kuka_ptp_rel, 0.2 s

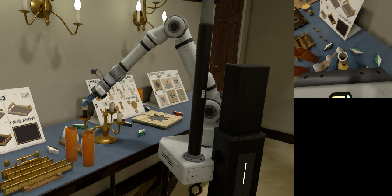R joints -51 22 113 84 22 73, 376 532 987, 9 72 -68, 99 -11 2, 25. Torso joints 449. Base. Camera -933 681 1333, 91 -34 -23, -34 -94 4

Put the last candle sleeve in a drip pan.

PTP_REL {A1 0.01, A2 1.23, A3 0.46, A4 4.02, A5 -0.11, A6 -4.35}
GRIP(19.8)
